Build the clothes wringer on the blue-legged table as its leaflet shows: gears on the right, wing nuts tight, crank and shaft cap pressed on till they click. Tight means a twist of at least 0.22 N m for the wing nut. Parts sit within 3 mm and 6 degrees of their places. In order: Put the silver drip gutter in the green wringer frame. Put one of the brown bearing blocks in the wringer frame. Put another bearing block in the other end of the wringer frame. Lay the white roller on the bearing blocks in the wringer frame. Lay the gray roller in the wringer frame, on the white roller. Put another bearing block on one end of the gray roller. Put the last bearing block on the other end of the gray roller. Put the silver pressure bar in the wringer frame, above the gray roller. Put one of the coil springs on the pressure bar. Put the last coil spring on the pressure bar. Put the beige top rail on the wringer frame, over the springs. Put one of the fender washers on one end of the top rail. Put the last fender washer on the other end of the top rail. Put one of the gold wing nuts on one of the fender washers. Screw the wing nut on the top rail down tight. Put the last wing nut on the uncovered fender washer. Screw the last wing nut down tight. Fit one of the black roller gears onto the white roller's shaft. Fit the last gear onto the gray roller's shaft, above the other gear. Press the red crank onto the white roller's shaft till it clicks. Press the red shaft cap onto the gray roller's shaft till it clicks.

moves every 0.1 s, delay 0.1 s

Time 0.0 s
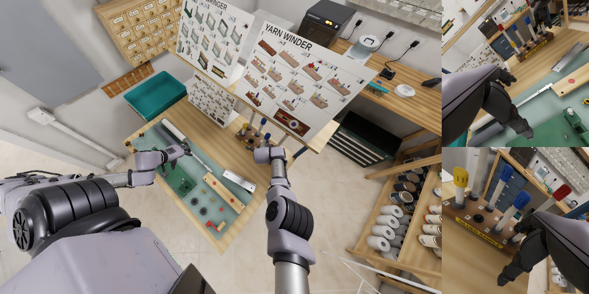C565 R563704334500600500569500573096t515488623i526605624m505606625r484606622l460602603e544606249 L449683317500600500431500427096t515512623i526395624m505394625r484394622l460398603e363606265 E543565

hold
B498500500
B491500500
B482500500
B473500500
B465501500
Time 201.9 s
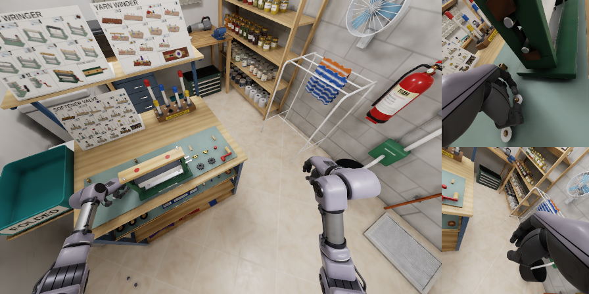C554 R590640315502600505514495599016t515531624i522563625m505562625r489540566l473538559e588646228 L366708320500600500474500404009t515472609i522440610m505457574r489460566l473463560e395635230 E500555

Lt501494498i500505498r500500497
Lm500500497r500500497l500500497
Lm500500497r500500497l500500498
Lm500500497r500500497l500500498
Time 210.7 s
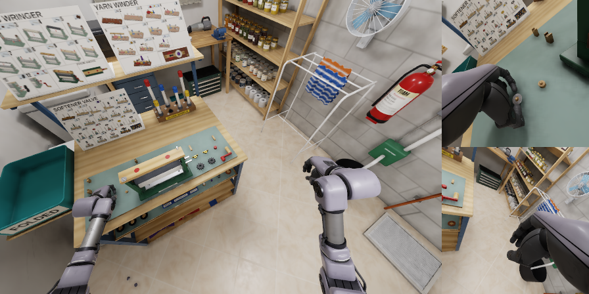C554 R590640315502600505514495599016t515531624i522563625m505562625r489540566l473538559e588646228 L353708311500600500550500413015t515474609i523433610m505457574r489460566l473463559e398640218 E500555

Li499506500
Lt500499500i499506500
Lt500498500i499506500
Lt500496499i500501499
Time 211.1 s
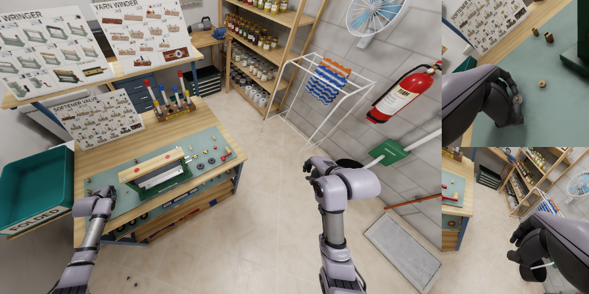C554 R590640315502600505514495599016t515531624i522563625m505562625r489540566l473538559e588646228 L353708311500600500550500413009t515472609i522440610m505457574r489460566l473463559e398640218 E500555

Lt501498499i500503498r500500499
Lt501496498i500505497m500500497r500500497l500500498
Lt501497498
Lt501495498i500506498m500500497r500500497l500500497
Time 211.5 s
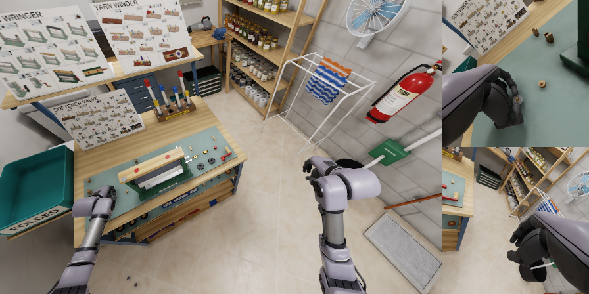C554 R590640315502600505514495599016t515531624i522563625m505562625r489540566l473538559e588646228 L353708311500600500550500413009t515472609i522441610m505457572r489460564l473463558e398640218 E500555

Lm500500497r500500497
L500500500m500500497r500500497l500500498
Lm500500497r500500497l500500498
L500498500
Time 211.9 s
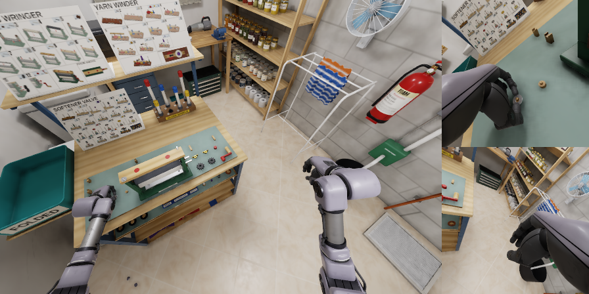C554 R590640315502600505514495599016t515531624i522563625m505562625r489540566l473538559e588646228 L353708311500600500550500413009t515472609i522441610m505457568r489460560l473463555e398640218 E500555

L500487500m500500497r500499498l500499498
L501474502500501500500
L506465511499505498500
L513463522499510495500m500499499r500499499l500499499
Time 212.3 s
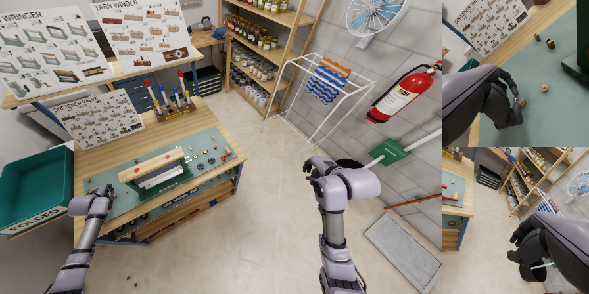C554 R590640315502600505514495599016t515531624i522563625m505562625r489540566l473538559e588646228 L353701312500600500549500413009t515472609i522441611m505457565r488459558l473462553e395639216 E500555

L519464531499514494500
L521465535500517494500
L523466536500518494500
L525467537500518495500
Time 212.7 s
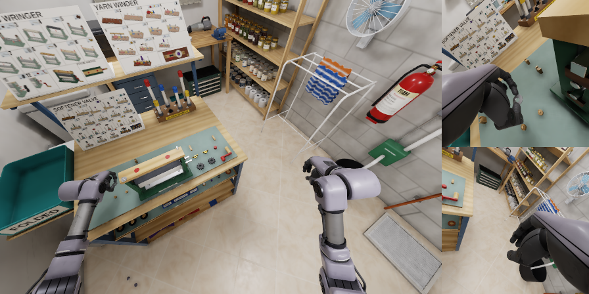C554 R590640315502600505514495599016t515531624i522563625m505562625r489540566l473538559e588646228 L361686324507600498529496404009t515472609i522441611m505456565r488458557l472461552e393635223 E500555

L528469537500516497500
L530472536499514499500
L535476532498512501500
L540477529497510502500
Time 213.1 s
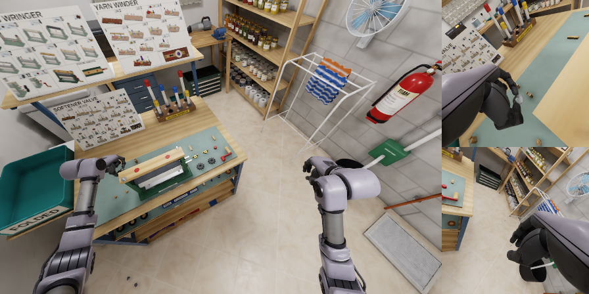C554 R590640315503600505514495599016t515531624i522563625m505562625r489540566l473538559e588646228 L373674339510599496507495400009t515472609i522441611m505456565r488458557l472461552e397631240 E500555

L544478524497508502500
L544477520498507502500
L546477517500507502500
L548477516500507502500
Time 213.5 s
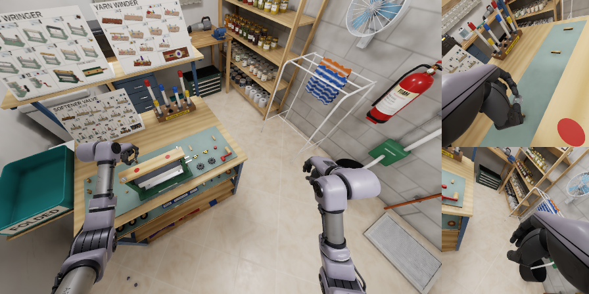C554 R590640315502600505514495599016t515531624i522563625m505562625r489540566l473538559e588646228 L391664349506599492495492400009t515472609i522441611m505456565r488458557l472461552e409630253 E500555

L549479514501507502500
L550479513502507502500
L549482511502507502500
L550483510502506502500
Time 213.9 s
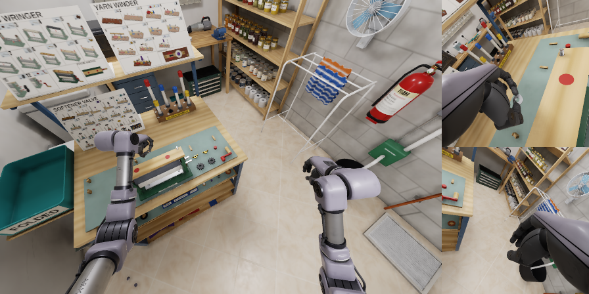C554 R590640315502600505514495599016t515531624i522563625m505562625r489540566l473538559e588646228 L411655355502600494486494401009t515472609i522441611m505456565r488458557l472461552e422631259 E500555

L551485509503506501500
L552486508504506501500
L550489507504505502500
L547494506503504502500
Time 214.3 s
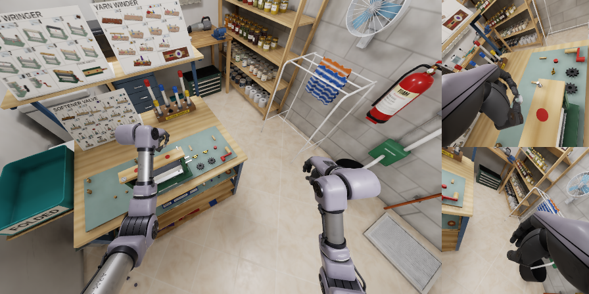C554 R590640315502600505514495599016t515531624i522563625m505562625r489540566l473538559e588646228 L433649358499600499477498403009t515472609i522441611m505456565r488458557l472461552e438631263 E500555

L532507503502503501500
L516517501
L505515500
L501506500
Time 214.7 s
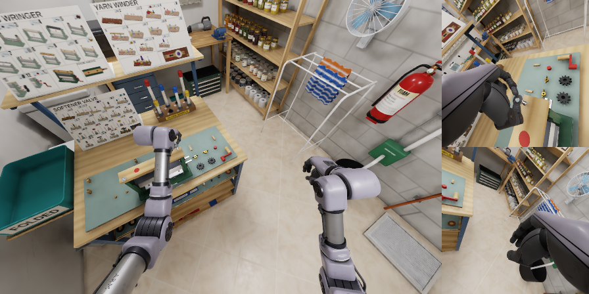C554 R590640315502600505514495599016t515531624i522563625m505562625r489540566l473538559e588646228 L444652360497600501474500403009t515472609i522441611m505456565r488458557l472461552e449632263 E500555

hold
hold
L499500499502500499500
L499500499505500498500
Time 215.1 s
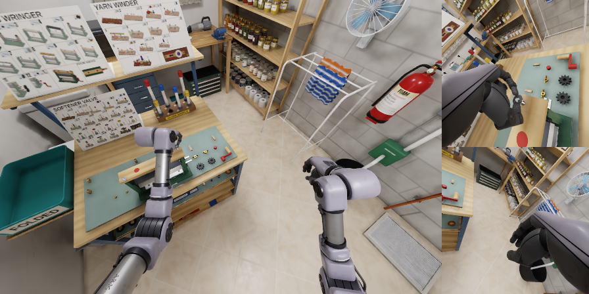C554 R590640315502600505514495599016t515531624i522563625m505562625r489540566l473538559e588646228 L444653360498600501474501403009t515472609i522441611m505456565r488458557l472461552e449632262 E500555

hold
L500501500
L500504501
L500508500
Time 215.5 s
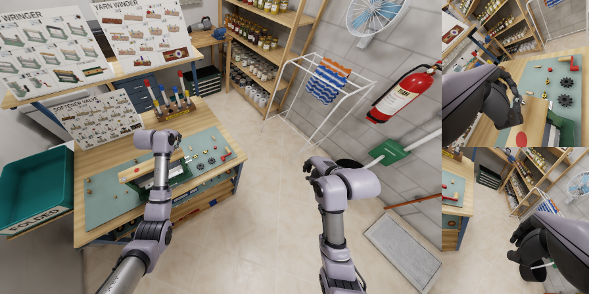C554 R590640315502600505514495599016t515531624i522563625m505562625r489540566l473538559e588646228 L444653360499600506474505404009t515472609i522441611m505456565r488458557l472461552e449634260 E500555

L500508499
L500503500
hold
hold
L500506500
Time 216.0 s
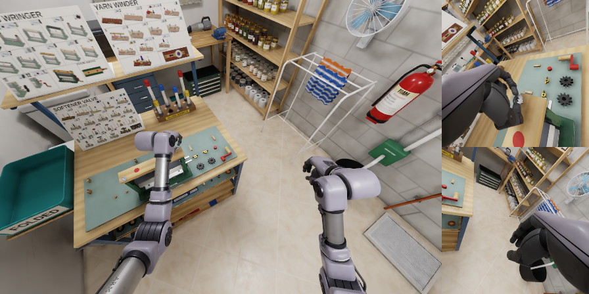C554 R590640315502600505514495599016t515531624i522563625m505562625r489540566l473538559e588646228 L444655360499600505474505404009t515472609i522441611m505456565r488458557l472461552e449635260 E500555

L500511500
L500510500
hold
L500500500t502495499i500506496
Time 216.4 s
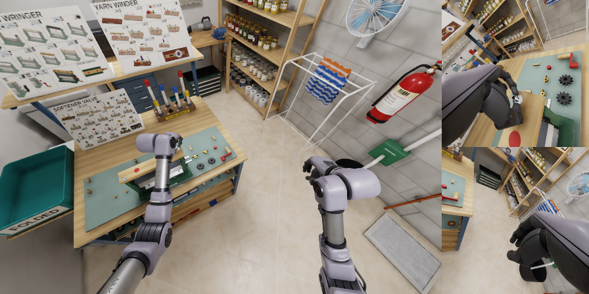C554 R590640315502600505514495599016t515531624i522563625m505562625r489540566l473538559e588646228 L444658360499600505474505404009t515472609i522441611m505456565r488458557l472461552e448635259 E500555

hold
hold
Lt501496499i500504498
Lt500499500i500501500
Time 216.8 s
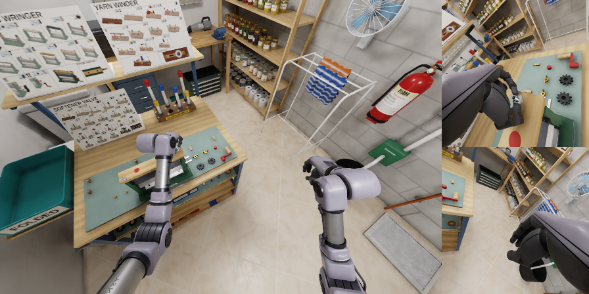C554 R590640315502600505514495599016t515531624i522563625m505562625r489540566l473538559e588646228 L444658360499600505474505404009t515473609i522441610m505456565r488458557l472461552e448635259 E500555

Lt500500499i500499501
Lt500501500i500499500
Lt500502500i500498500
hold
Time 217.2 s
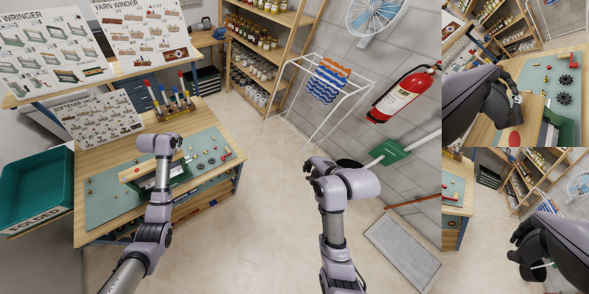C554 R590640315502600505514495599016t515531624i522563625m505562625r489540566l473538559e588646228 L444658360499600505474505404010t515473608i522441611m505456565r488458557l472461552e448635259 E500555

Lt500505500i500496500
Lt500508500i501491499m500501503r500501503l500501502
Lm500500506r500501505l500501504
Lm500501507r500501506l500501505
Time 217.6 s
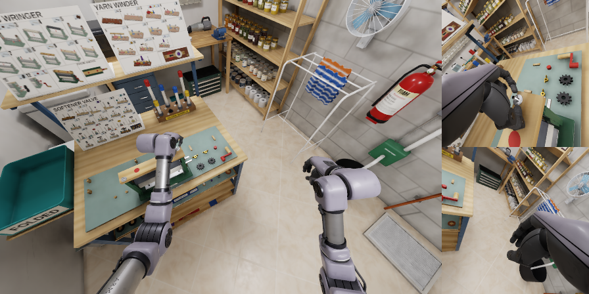C554 R590640315502600505514495599016t515531624i522563625m505562625r489540566l473538559e588646228 L444658360499600505474505404020t515480608i523433610m505456566r488459559l473461554e449635259 E500555

L500497500t501502500i500499500m500500506r500501505l500501504
L500487499t501500500
L499475497t500498500r500500502l500500502
L494469491500498500500t500496500m500500501
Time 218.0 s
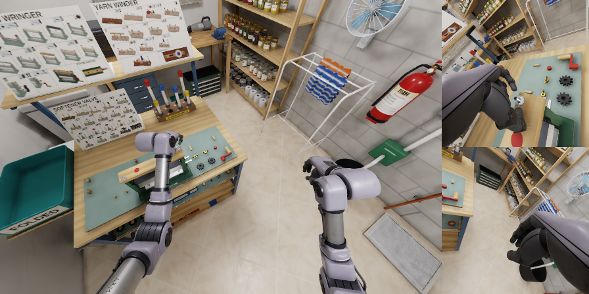C554 R590640315502600505514495599016t515531624i522563625m505562625r489540566l473538559e588646228 L444655359499600506474505404023t516482608i523431610m505456573r489460565l473463558e449635259 E500555

L488470482500496500500t500496500
L479481470499492500500t500496500
L473491463499490500500
L470495458499489500500
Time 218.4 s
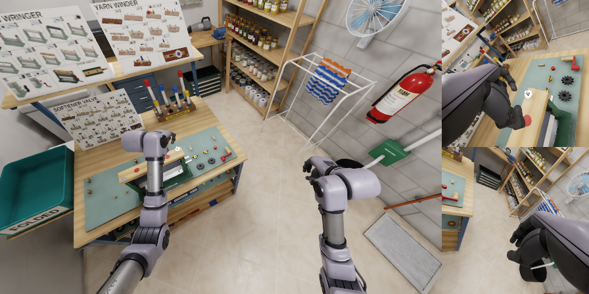C554 R590640315502600505514495599016t515531624i522563625m505562625r489540566l473538559e588646228 L438644350499600506482505402018t516477608i523431610m505456574r489460566l473462560e446637257 E500555

L470495459499490500500
L470495459499490500500
L469495459499489500500
L469495458499489500500
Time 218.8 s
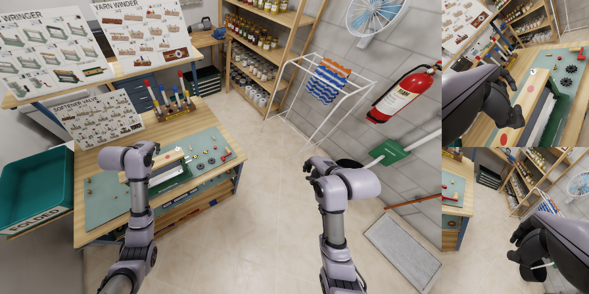C554 R590640315502600505514495599016t515531624i522563625m505562625r489540566l473538559e588646228 L425642333498600505497505400018t516476608i523431610m505456574r489460566l473462560e436644246 E500555

L471495460499489500500
L474496464500491500500
L480497473500493499500
L488498485499496500500
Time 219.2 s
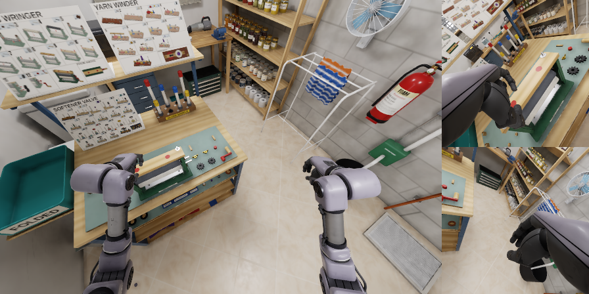C554 R590640315502600505514495599016t515531624i522563625m505562625r489540566l473538559e588646228 L414640317497600505511505401018t516476608i523431610m505456574r489460566l473462560e420647232 E500555

L496499495
hold
hold
hold
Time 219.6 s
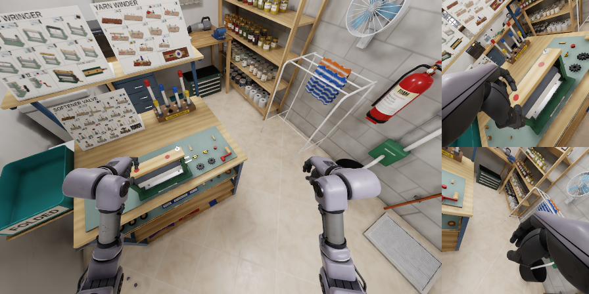C554 R590640315502600505514495599016t515531624i522563625m505562625r489540566l473538559e588646228 L412640315497600504514504401018t516476608i523431610m505456574r489460566l473462560e414646228 E500555

hold
B501501502
B501503509
B500505519
B499507529
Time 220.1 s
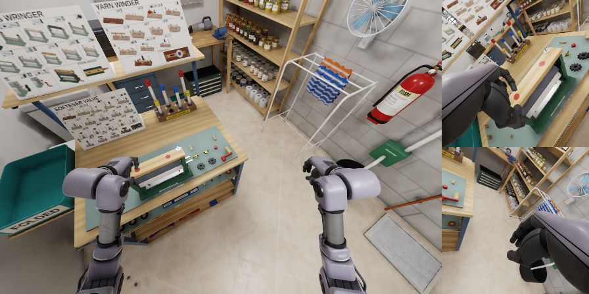C554 R589640316502600505513495599016t515531624i522563625m505562625r489540566l473538559e588646229 L411640314497600504514504401018t516476608i523431610m505456574r489460566l473462560e414646228 E500555

B499510538
B500512546
B500515555
B499516562
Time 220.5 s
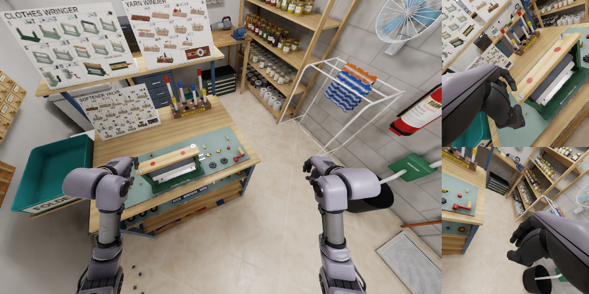C555 R586640314502600505512495599016t515531624i522563625m505562625r489540566l473538559e585647227 L408641311497600504515504401018t516476608i523431610m505456574r489460566l473462560e412647224 E500555

B498518569
B498519574
B499521579
B499521581
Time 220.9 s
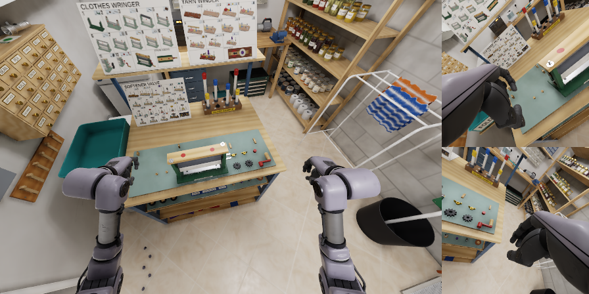C555 R583638316502600504511495599016t515531624i522563625m505562625r489540566l473538559e583644229 L405638311497600504516504401018t516476608i523431610m505456574r489460566l473462560e409644224 E500555

B498522584
B498522584
B498522584
B498522582
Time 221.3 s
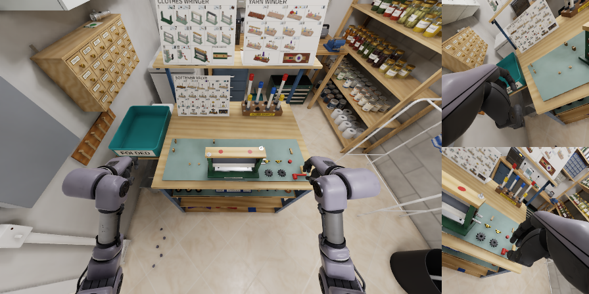C555 R585640318502600504511495599016t515531624i522563625m505562625r489540566l473538559e586646231 L407640312497600504517504402018t516476608i523431610m505456574r489460566l473462560e412646225 E500555

B498521579
B499520576
B499518572
B499517565
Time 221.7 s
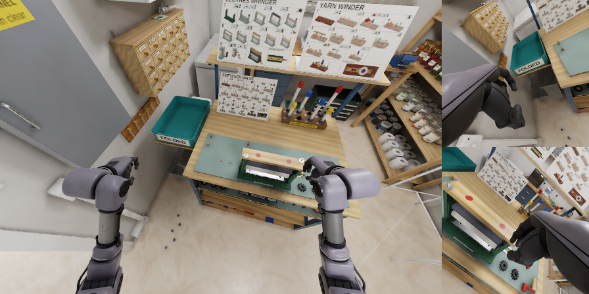C555 R584637316503600504513495599016t515531624i522563625m505562625r489540566l473538559e583644229 L406638313497600504515504401018t516476608i523431610m505456574r489460566l473462560e409644226 E500555

B499516560
B499514551
B499511544
B500509535
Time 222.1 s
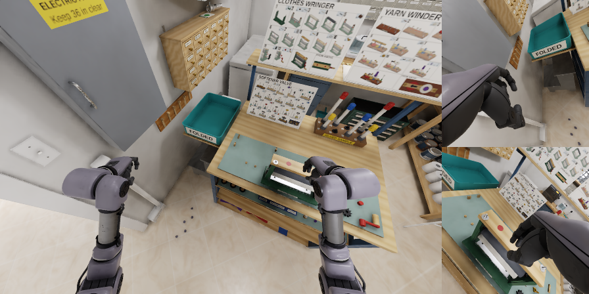C555 R589642318502600504512495599016t515531624i522563625m505562625r489540566l473538559e588648231 L411642315497600504515505401018t516476608i523431610m505456574r489460566l473462560e415648228 E500555

B500506525
B500504515
hold
hold
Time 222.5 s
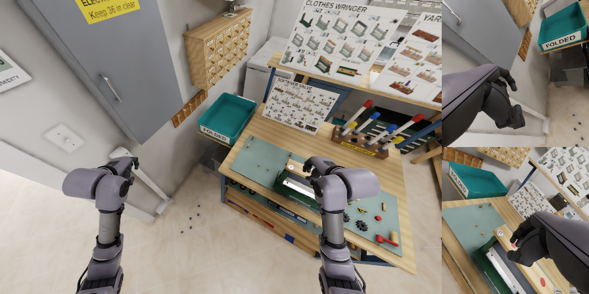C555 R588643316502600505513495599016t515531624i522563625m505562625r489540566l473538559e586649229 L410643314497600504514504401018t516476608i523431610m505456574r489460566l473462560e413649227 E500555

hold
hold
hold
R518505498500502499500t500498500i500502500m500502500
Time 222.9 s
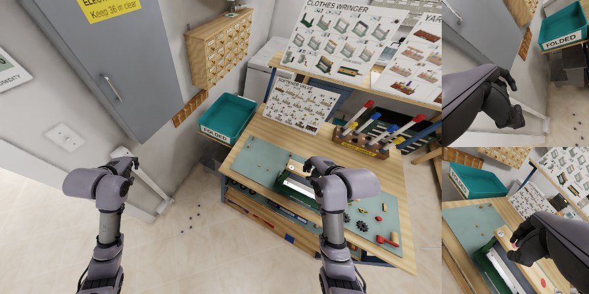C555 R588643316502600505513495599016t515531624i522563625m505562625r489540566l473538559e587649229 L410643315497600504514504401018t516476608i523431610m505456574r489460566l473462560e413649228 E500555

R537510495500503498500t500494500i501505500m500506500
R551511492498504498500t500493500i501506500m500507501
R553510491496504499500
R554507492495505499500m500502500
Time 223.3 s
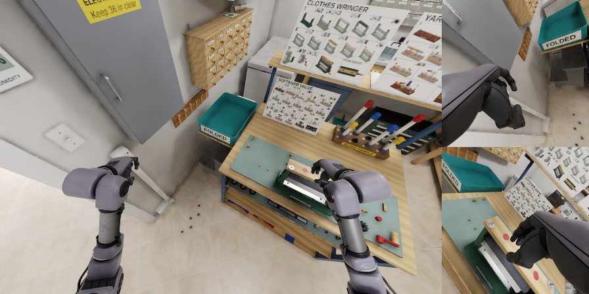C555 R601646314505600503517496598026t515526624i522567625m505567625r489540566l473538559e605642220 L410643315497600504514504401018t516476608i523431610m505456574r489460566l473462560e413649228 E500555

R556505492493506499500i500501500
R557503494492507499500
R557501494493508499500
R555501493493509499500
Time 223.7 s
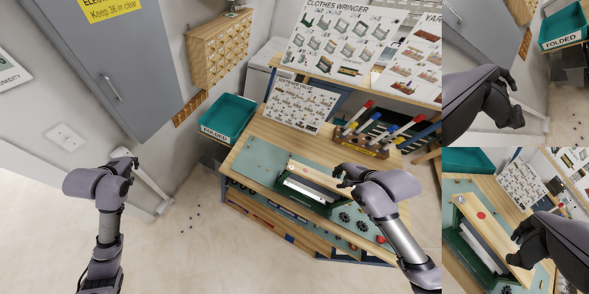C555 R624648311506600493525506597030t515524624i522569625m505569625r489540566l473538559e628619211 L410643315497600504514504401018t516476608i523431610m505456574r489460566l473462560e413649228 E500555

R555501491494510498500
R554505490495510497500
R553511487497510495500
R546522486501508495500
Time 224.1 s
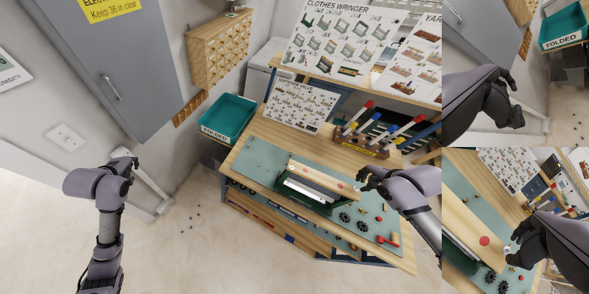C555 R648649307507598483538513591030t515524624i522569625m505569625r489540566l473538559e635605210 L410643315497600504514504401018t516476608i523431610m505456574r489460566l473462560e413649228 E500555

R539533486505506495500
R533543487508502497500
R529548488509499500500
R531545487509499502500
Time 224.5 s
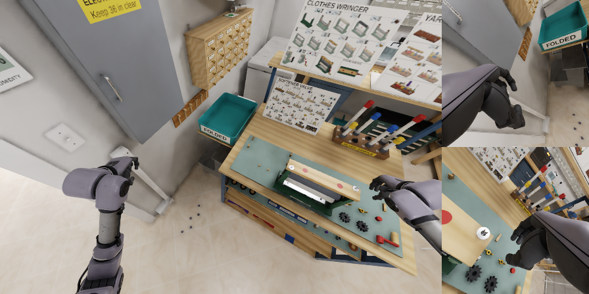C555 R665662301511599487547507588030t515524624i522569625m505569625r489540566l473538559e637601205 L410643315497600504514504401018t516476608i523431610m505456574r489460566l473462560e413649228 E500555

R536542486508500503500
R538540485507501503500
R536541485506503504500
R528542485505504504500
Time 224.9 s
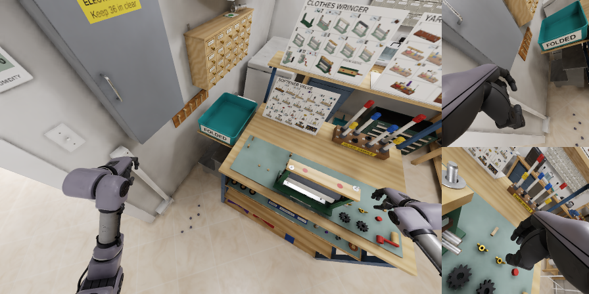C555 R680679296506600498546499589030t515524624i522569625m505569625r489540566l473538559e633610203 L410643315497600504514504401018t516476608i523431610m505456574r489460566l473462560e413649228 E500555

R520540487504503503500
R509526492
R503511498501501500500
hold
